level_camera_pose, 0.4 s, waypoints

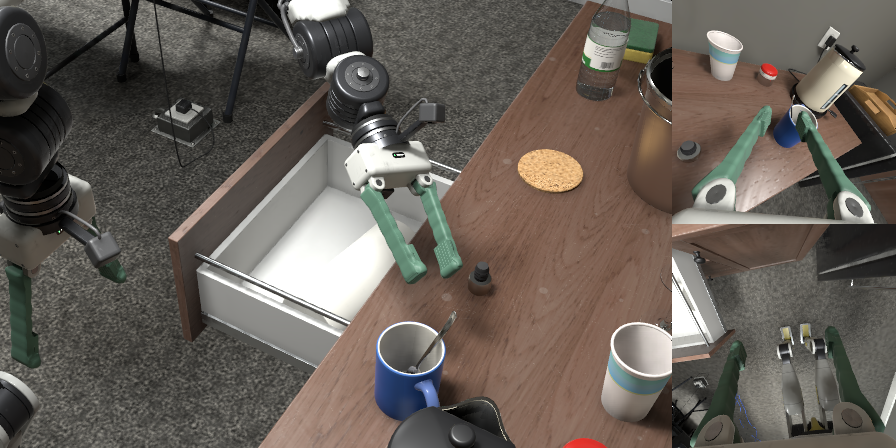R -278 772 658, 0 100 0, -50 0 -87, 124. L 125 793 752, 35 38 -86, -82 -32 -48, 40. Camera 1153, 1 69 72, 100 -2 0
R431693415500600500450500413124 L531698438535538414418468452040

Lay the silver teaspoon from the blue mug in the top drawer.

L531698433536529412418466455040
